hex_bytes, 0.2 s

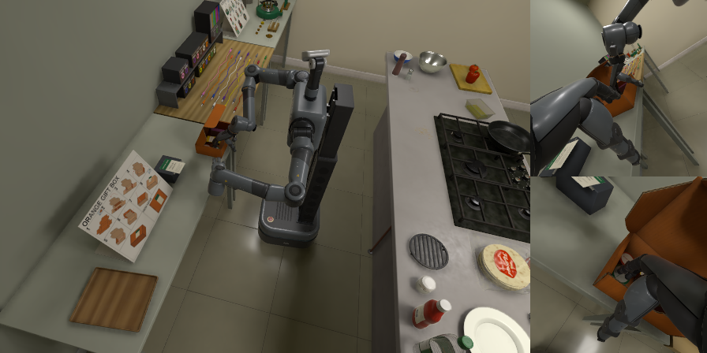R -146 1255 1196, 11 99 -3, -96 11 24, 96, tips 17 -13 122, 29 106 123, 6 108 124, -18 107 121. L -142 1197 969, -5 88 47, 6 47 -88, 96, tips 17 13 122, 29 -102 125, 6 -107 125, -18 -107 121. Base. Camera 2161, 6 78 62, 100 -7 0

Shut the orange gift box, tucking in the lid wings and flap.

8008008008008008000008008008008008008008007DF80C800800800800800800800800800000800800800800800800800800800800800800800800800
